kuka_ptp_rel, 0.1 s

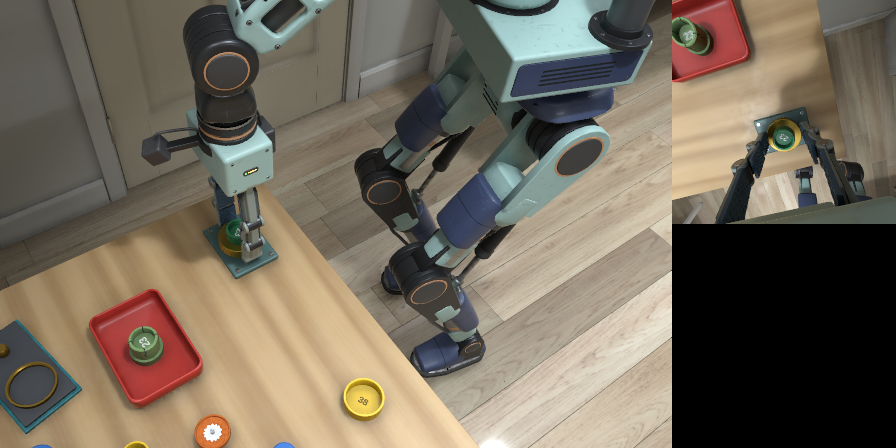R joints -55 52 -38 93 39 50 163, 501 263 36, 0 0 -100, 32 -95 0, 55. Torso joints 345. Base. Camera 553 811 722, -20 -60 -78, -96 26 5

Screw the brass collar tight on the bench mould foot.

PTP_REL {A1 0.89, A2 -0.65, A3 1.49, A4 0.19, A5 -1.45, A6 -0.83, A7 -5.81}
GRIP(67.2)
